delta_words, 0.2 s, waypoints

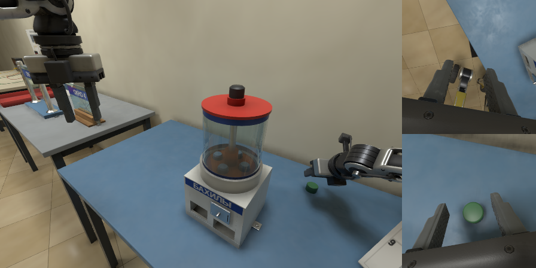R 390 408 483, 9 75 66, 99 0 -13, 57. L -253 151 371, 0 100 0, 98 0 18, 42. Base. Head -4 28. Camera 483, 0 47 88, 100 0 0

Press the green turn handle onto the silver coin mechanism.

R down 10 near 1 tipaway 0 L left 1 near 1 tipaway 0 B500500500
